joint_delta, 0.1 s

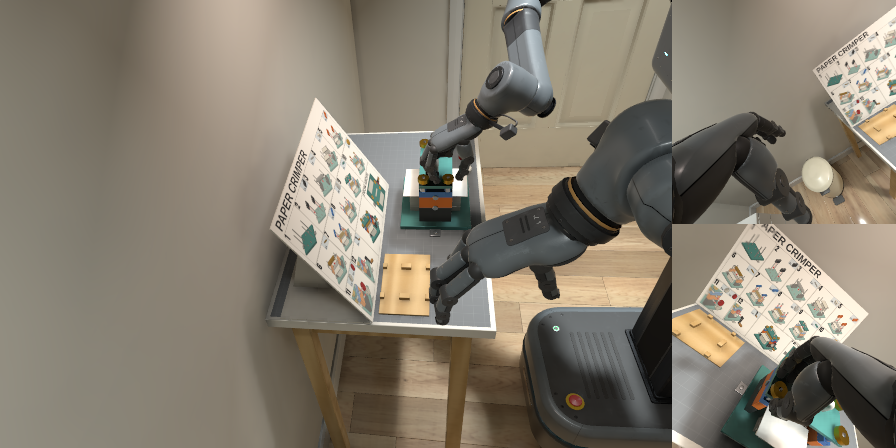R joints 58 51 -85 125 24 -80 99, 497 -43 944, 0 0 -100, 100 -5 0, 32, tips 17 23 124, 26 70 125, 6 72 124, -13 40 66. L joints -25 87 38 105 -92 67 -172, 479 428 1158, 0 -1 -100, -100 -1 0, 96, tips 17 13 122, 29 -106 123, 6 -107 125, -18 -107 121. Torso joints 728. Base. Camera 563 774 1609, 17 -70 -69, -99 -10 -14

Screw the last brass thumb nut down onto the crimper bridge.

R525586474515525728279499t500500500i500500500m500498500r500500501 L500500499498501499499500
